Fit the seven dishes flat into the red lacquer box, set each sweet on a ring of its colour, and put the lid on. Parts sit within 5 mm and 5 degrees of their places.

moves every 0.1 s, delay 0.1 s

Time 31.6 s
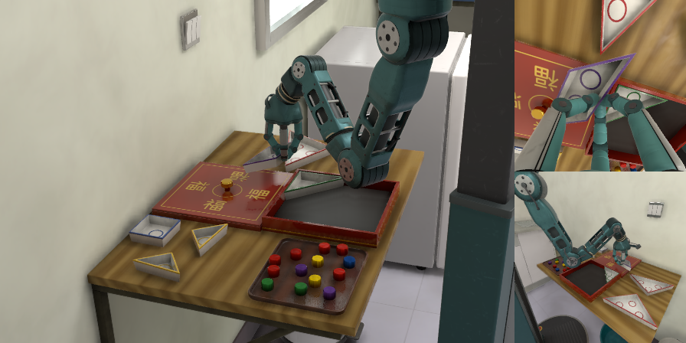C525 R509682653500600501585501448000t500489652i506503651m495503652e550665598

R518501436499490499500
R517502440499490500500
R513505453499492500500
R509509468498495500500
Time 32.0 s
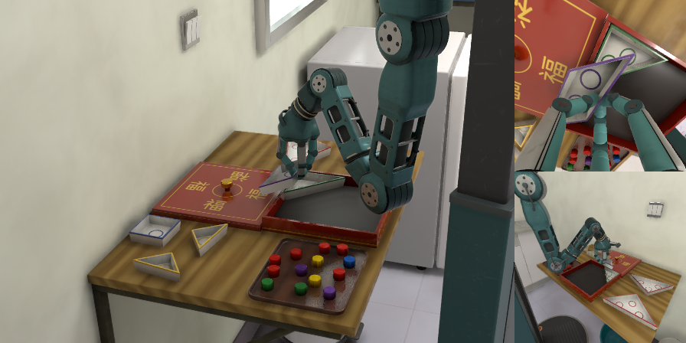C525 R517682628500600501592501460000t500489652i506503651m495503652e560670580

R504508484
R501505495499499500500
R499502500
hold
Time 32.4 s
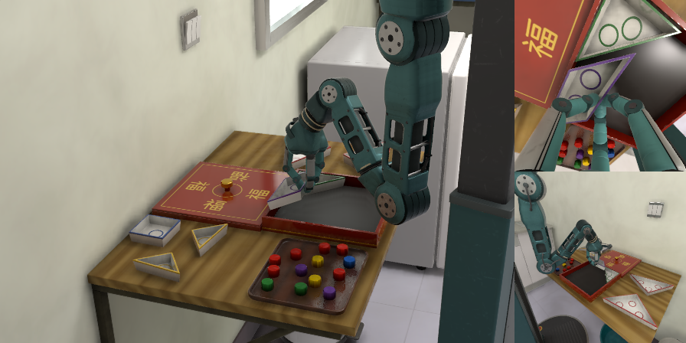C525 R519685619500600500594500465000t500489652i506503651m495503652e565671572

R500500500
hold
hold
R500500500500499500500
R500502500
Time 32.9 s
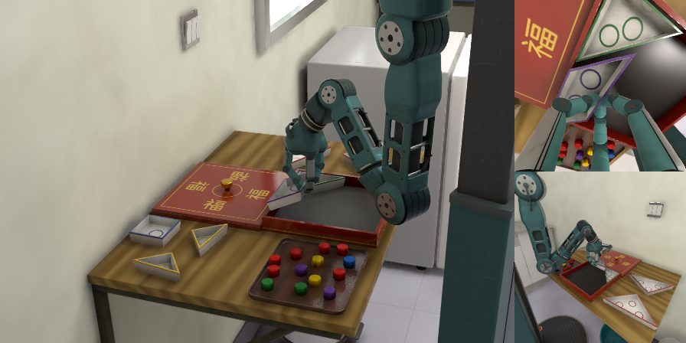C525 R519685619500600500594500465000t500489652i506503651m495503652e565671572

R500507500500499500500
R500514500
R500519500
R500520499
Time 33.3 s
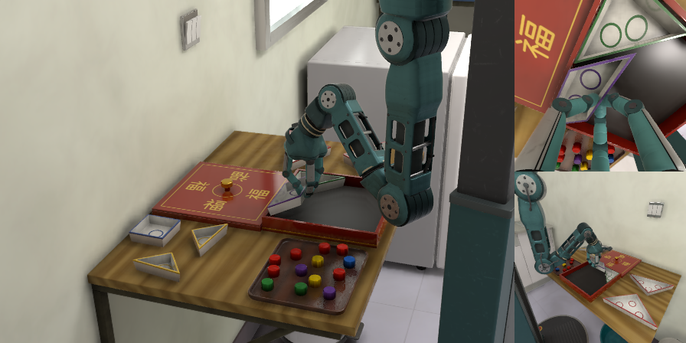C525 R519689619500600500594500466000t500489652i506503651m495503652e566671570

R500516500
R499510500
R499505501
R499504501
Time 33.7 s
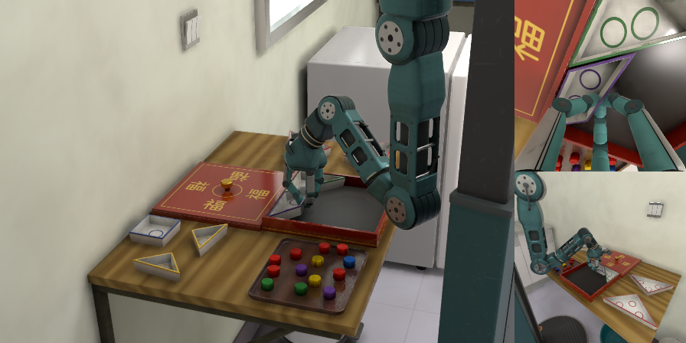C525 R519695619500600500594500466000t500489652i506503651m495503652e569670567

hold
R499502500i469482470m533481468
Rm533481469
hold
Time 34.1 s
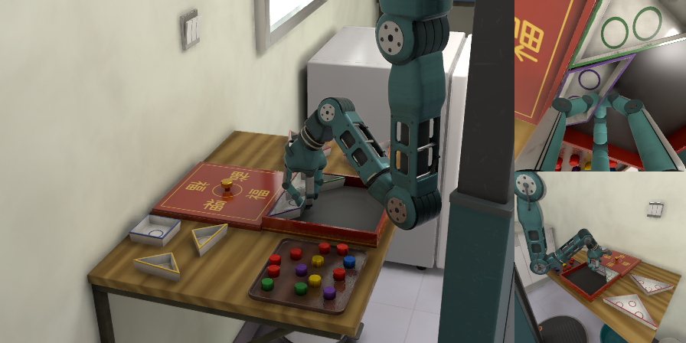C525 R519696619500600500594500466000t500489652i506503651m495503652e569670566

hold
Rt500518489i479488484m522487483
Rt500503499i496498498m504498498
Rt500499500i501500500m499500500
Rt500499500i501501500m499501500
Rt500499499i501501499m499501499
Rt500499499i502501499m498501499
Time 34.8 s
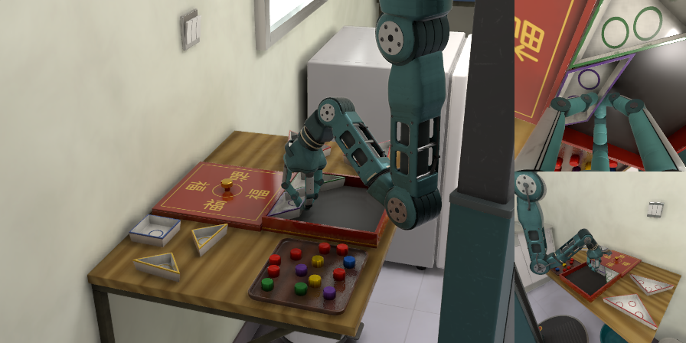C525 R519696619500600500594500466004t500486653i508504652m493504653e569670566

Rt500495500i507504500m492504500
Rt500494500i508505501m491505500
Ri506504501m493504500
Rt500499500m497502501
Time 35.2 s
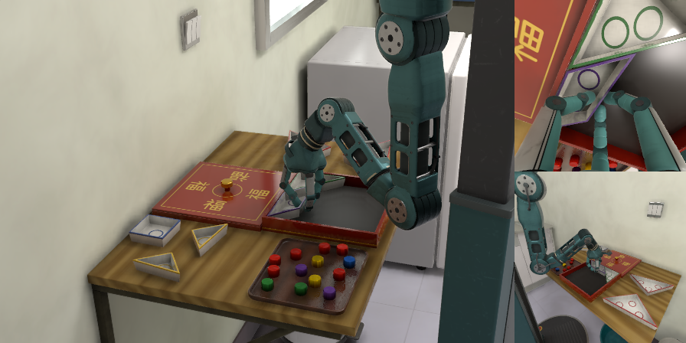C525 R519696619500600500594500466017t500481652i514508652m486508652e569670566

Rt500502500
hold
Ri499500500m501499500
hold
hold
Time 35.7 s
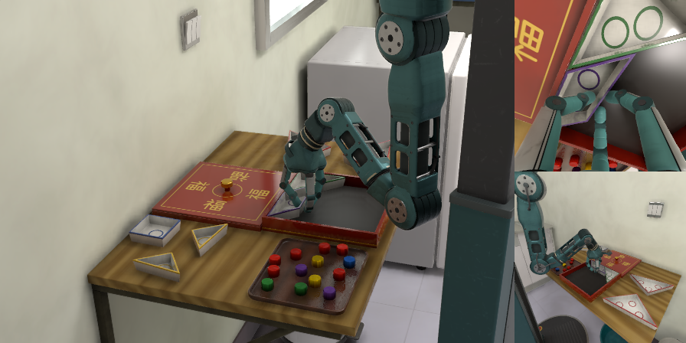C525 R519696619500600500594500466018t500483652i515509652m485509653e569670566

R500499500
R500495500e500495500
R500488500e500488500
R500481501e500481500
R500476500e499478501
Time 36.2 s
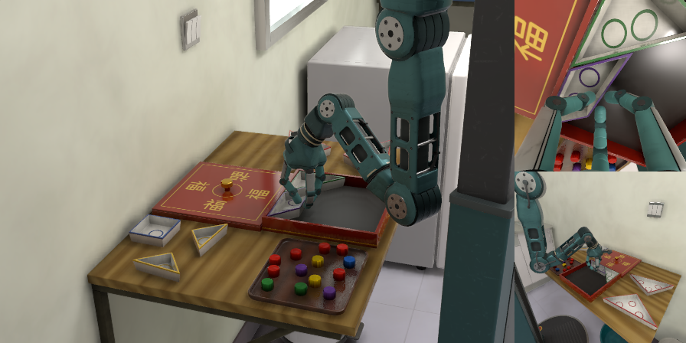C525 R519693619500600500594500466018t500483652i515509652m485509653e569668567

R500472500e498478503
R500474500e499479502
R500477500e499479501
R500479500e500479500
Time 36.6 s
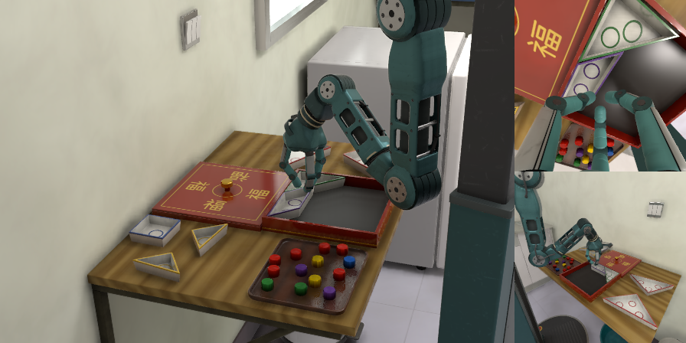C525 R519682619500600500594500466018t500483652i515509652m485509653e569659567

R500480500e501479499
R500480500e501478499
R500479500e500478499
R500479500e500478500
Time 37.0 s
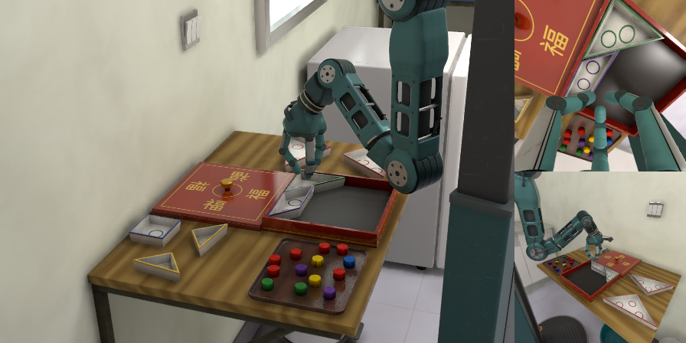C525 R519673619500600500594500466018t500483652i515509652m485509653e569651567

R500479500e500478500
R500478500e500478500
R500478500e500478500
R500481500e501478498
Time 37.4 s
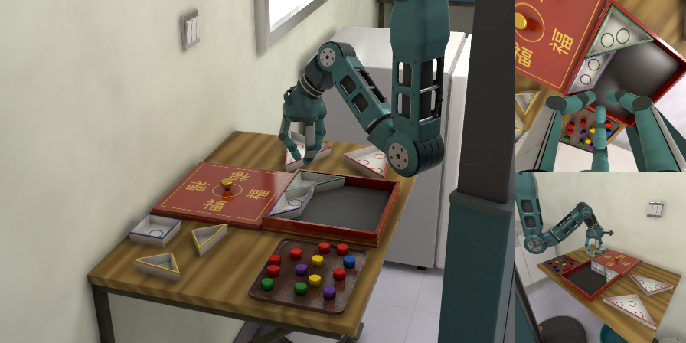C525 R519664619500600500594500466018t500483652i515509652m485509653e569641567

R500487500e503480497
hold
hold
hold
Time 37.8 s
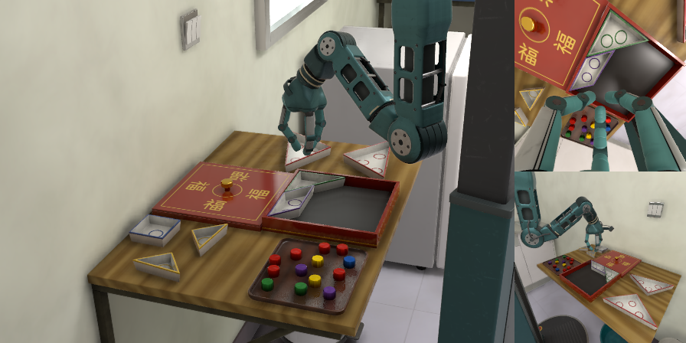C525 R519660619500600500594500466018t500483652i515509652m485509653e569634566

hold
hold
R502505508500502500500t500498500i502501500m498501500
R504513519500504500500
R507524535500507500500
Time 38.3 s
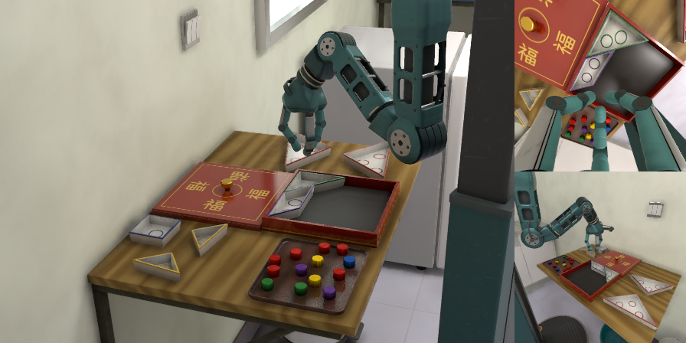C525 R519661620500600500594500465018t500482652i515509652m485509653e569634567

R509531549500510500500
R511533558501512500500
R512530562501512500500
R513525563501513500500
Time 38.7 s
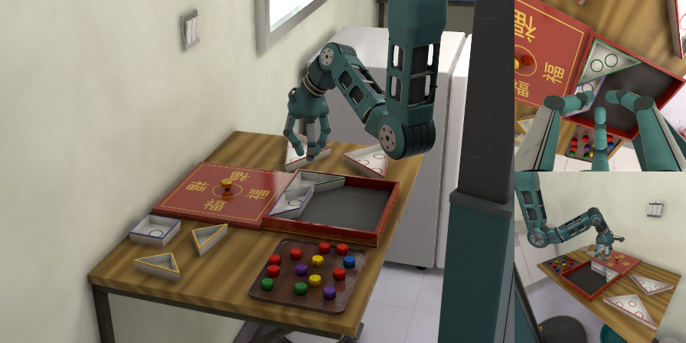C525 R522672638500600499589500453022t500481652i517510652m483510653e565634573

R513520563501513500500
R513516563501513500500
R512511563501513500500
R512507562501513500500
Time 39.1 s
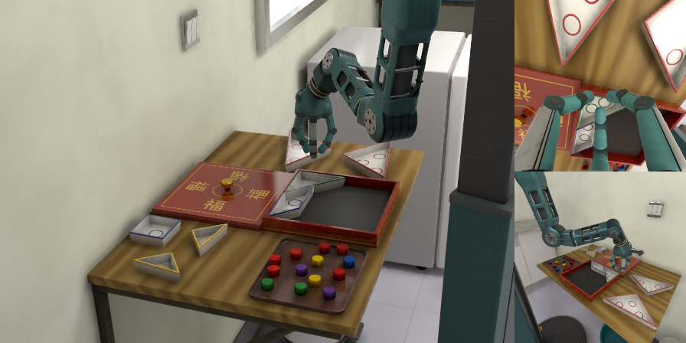C525 R527682664500600499579500438022t500481652i517510652m483510653e560632591

R512505560501512500500
R510507550501510500500
R507510537501508499500
R504514520
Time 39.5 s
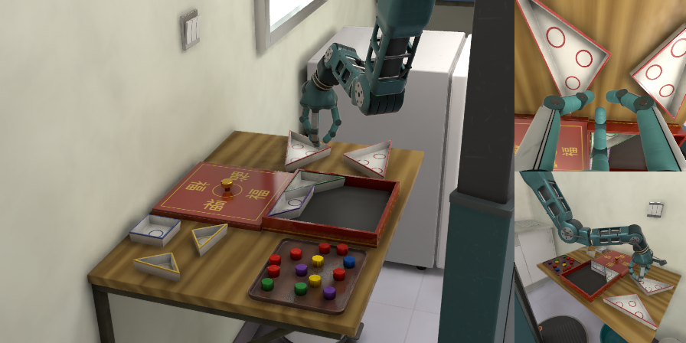C525 R532685688499600499567500426022t500481652i517510652m483510653e557625610

R501516508
R500513501
R499507499
R500503500
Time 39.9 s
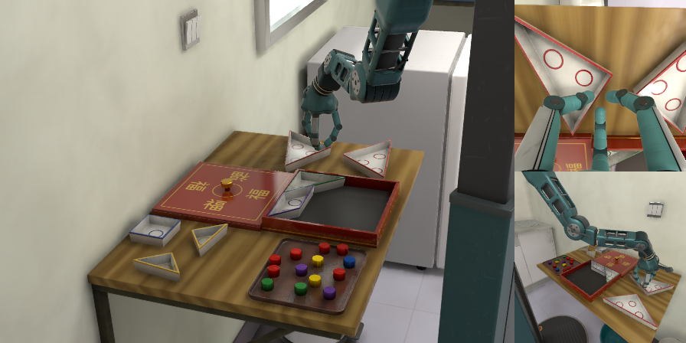C525 R533691693500600499565499424022t500481652i517510652m483510653e557622616

hold
R500500500
hold
R500501499
R501507499500501500500
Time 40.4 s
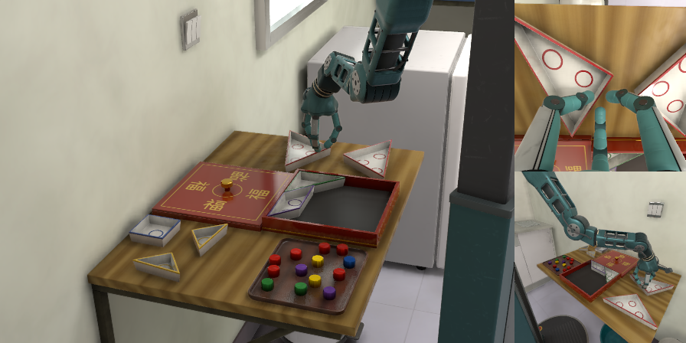C525 R533691693500600500565500424022t500481652i517510652m483510653e557622616

R501514500
R500515500
R500511500
R500506500
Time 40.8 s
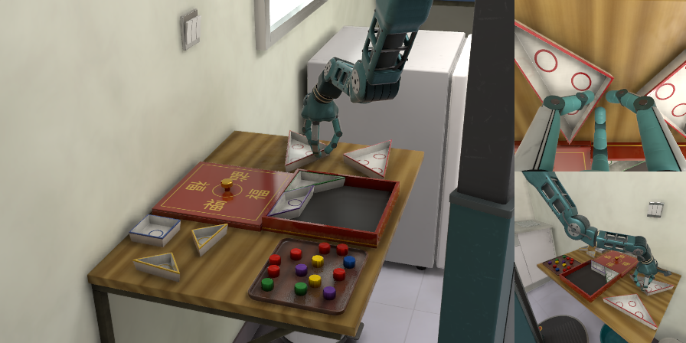C525 R533696693500600500564500423022t500481652i517510652m483510653e557622617

hold
hold
hold
Rt500505500i496498500m505497500
hold
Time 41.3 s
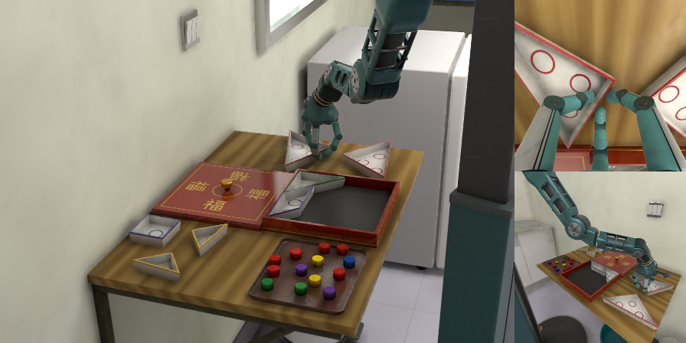C525 R533697693500600500564500423022t500481652i517510652m483510653e557621617

Ri496498500
Rt500505500i496498500m505497499
Ri496498500m505497499
Rt500505500i496498500m505497500
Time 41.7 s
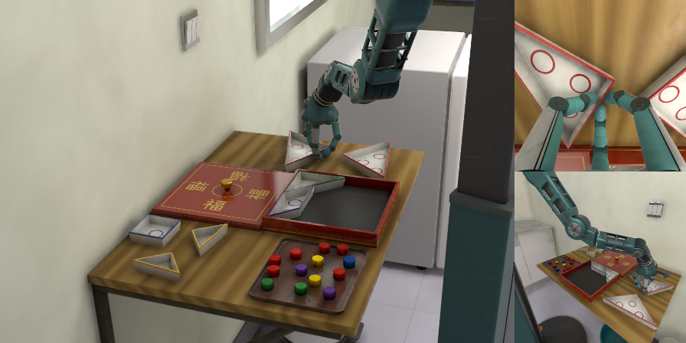C525 R533697693500600500564500423011t500486652i513507652m488507653e557621617

Rt500499500i496498500m504498500
Ri496497500m505497500
Ri495497499m505497499
Ri495497499
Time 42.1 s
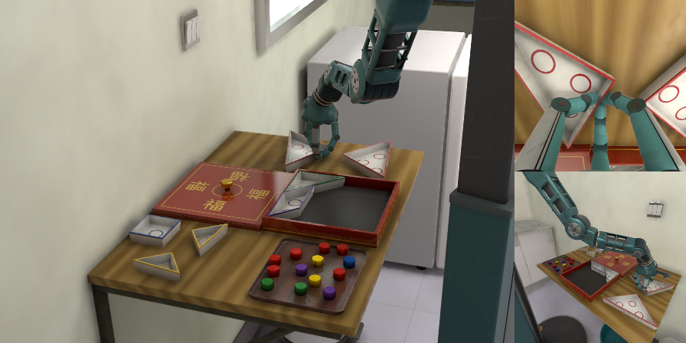C525 R533697693500600500564500423006t500486653i509505653m492505653e557621617

Rt500512494i487493491m514492490
Rt500523488i475486480m526485479
Rt500530480i467481468m534480466
Rm533481468
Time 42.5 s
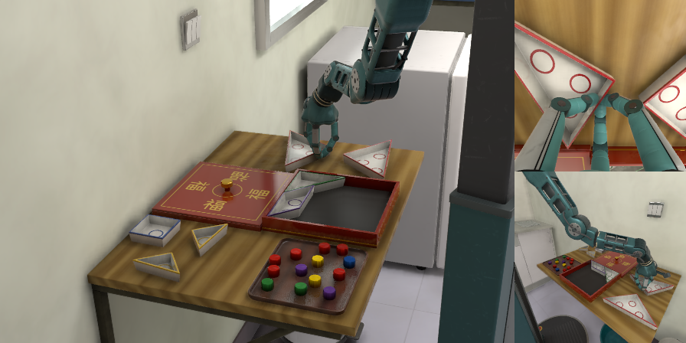C525 R533698693500600500564500423000t500489652i506503652m495503652e557621617

Ri468482470m533481468
Rt500527482
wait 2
R500492500
R500483500
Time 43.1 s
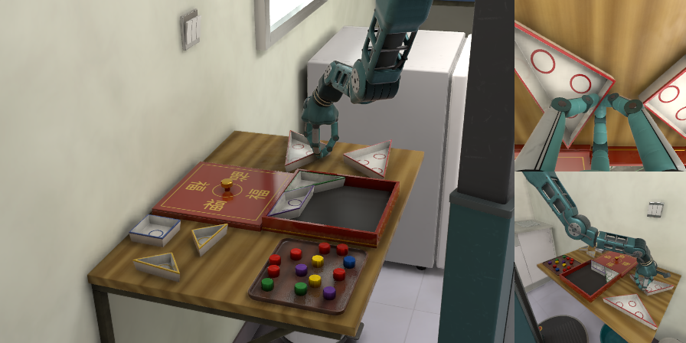C525 R533698693500600500564500423000t500489651i505503651m495503652e557621617

R500468500
R500457499500500501500
R500453496500498501500
R501457490500496500500
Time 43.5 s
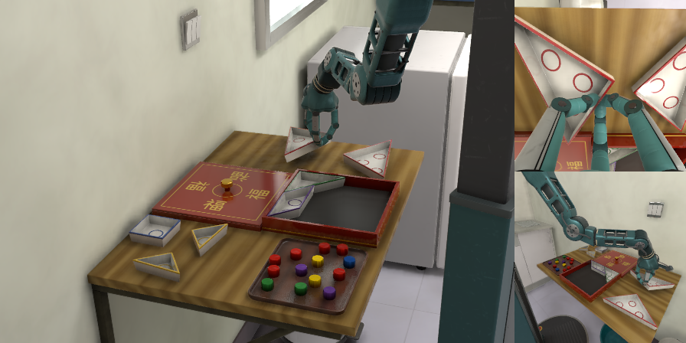C525 R533686693500600500564500423000t500489652i505503651m495503652e557623614

R502470476500489500500
R503485459500482500500
R505495444500475500500
R505498437500471501500
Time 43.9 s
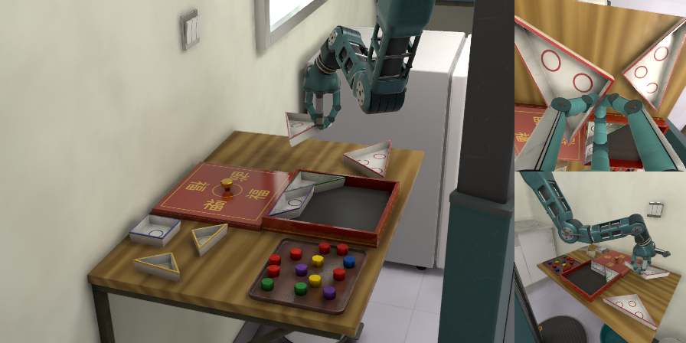C525 R534674684500600500574500433000t500489652i505503651m495503652e559627607

R506500433500470501500
R506500433499470500500
R505501433499470500500
R505501433500469501500
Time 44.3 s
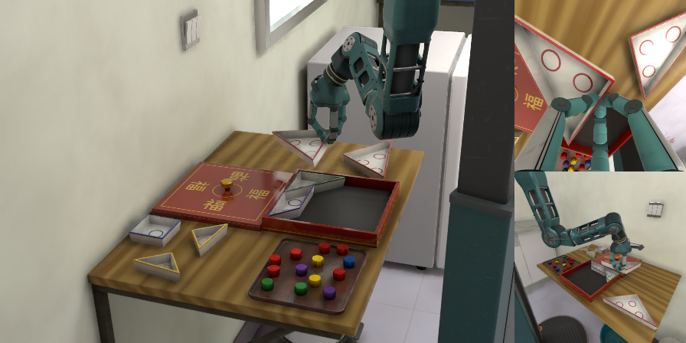C525 R537673657500600501595500468000t500489652i505503651m495503652e563633588

R505501432501469501500
R506500433501470501500
R506501435501471501500
R505502441501473501500
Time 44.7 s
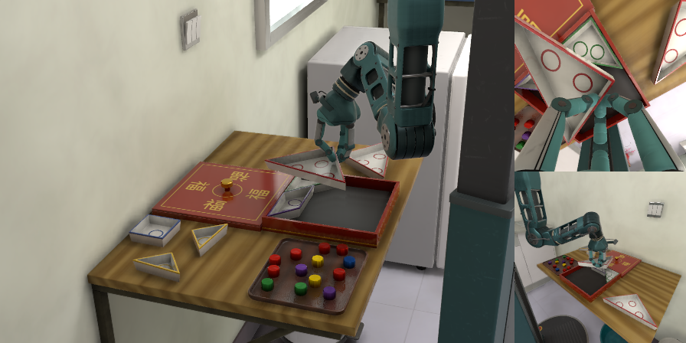C525 R539673630500600503599500511000t500489652i505503651m495503652e566634567

R503506455498479500500
R501509472496487499500
R500508487496494499500
R500505496
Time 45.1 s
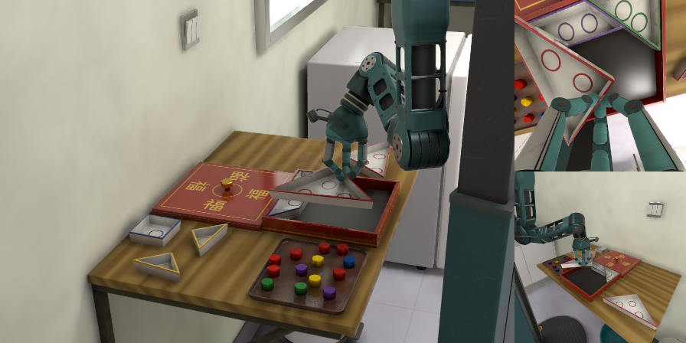C525 R541675611499600502592500540000t500489652i505503651m495503652e568632553

hold
hold
hold
R501500500
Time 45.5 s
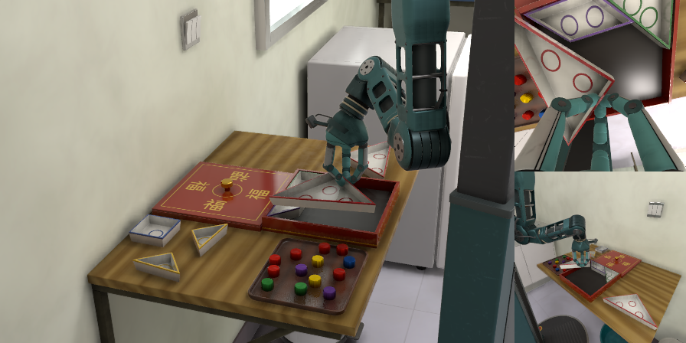C525 R541677610500600500591500541000t500489652i505503651m495503652e569632553

R501503501499499500500
R501515500
R501528500
R501538499
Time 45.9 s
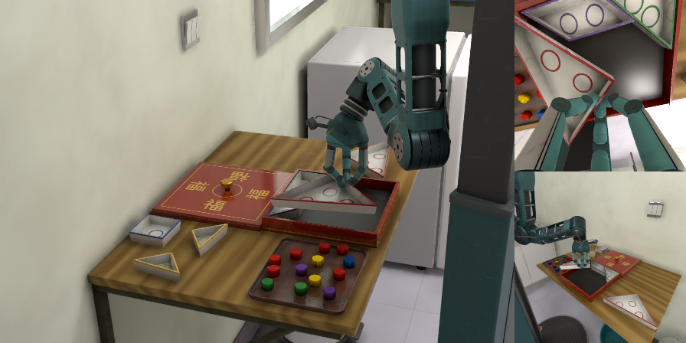C525 R541679610500600500591500542000t500489652i505503651m495503652e569632553

R500539500
R499529500
R498514500
R497506500
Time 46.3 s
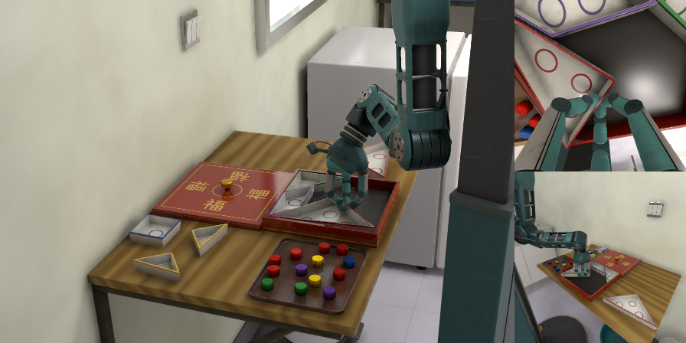C525 R542694610500600499591500542000t500489652i505503651m495503652e569632552

R497504499
R497502499
hold
hold
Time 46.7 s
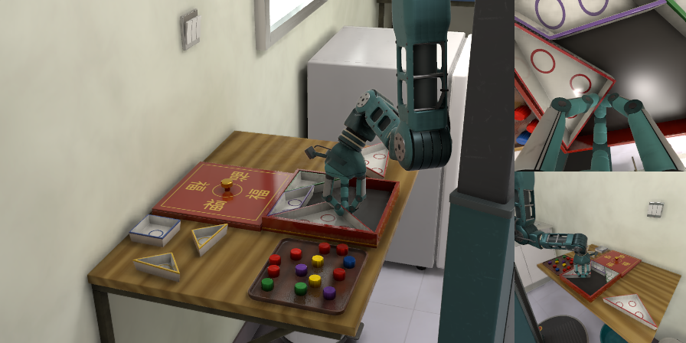C525 R540696610500600500591500542000t500489651i505503651m495503652e569632553

hold
R500501500501500500500t500521487i475486479m526485478
Rt500507496i491495494m510494494
Rt500499500i501500500m499500500
Rt500499500
